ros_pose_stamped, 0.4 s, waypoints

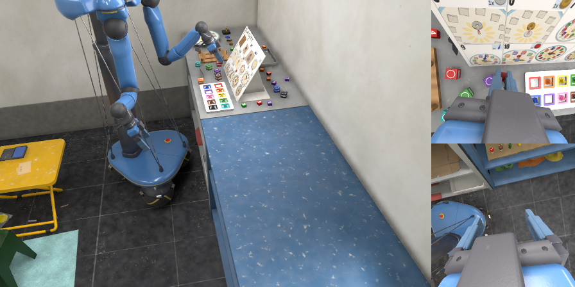R 259 -463 773, 40 16 -90, 38 -93 0, 94. L 476 233 894, 47 6 -88, 19 -98 3, 11. Base. Camera 972 -1713 1884, -21 74 -63, 97 24 -4
right_pose: {position: {x: 0.2586, y: -0.4635, z: 0.7732}, orientation: {x: -0.956, y: -0.187, z: -0.220, w: 0.043}}
right_gripper: {position: 0.0940}
left_pose: {position: {x: 0.4760, y: 0.2331, z: 0.8937}, orientation: {x: -0.965, y: -0.097, z: -0.242, w: 0.008}}
left_gripper: {position: 0.0113}
base: {forward: 0.0000, left: 0.0000, turn_left: 0.000}

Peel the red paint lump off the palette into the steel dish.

right_pose: {position: {x: 0.2588, y: -0.4635, z: 0.7733}, orientation: {x: -0.957, y: -0.187, z: -0.220, w: 0.043}}
left_pose: {position: {x: 0.4683, y: 0.3288, z: 0.9072}, orientation: {x: -0.962, y: -0.095, z: -0.255, w: 0.034}}
left_gripper: {position: 0.0003}
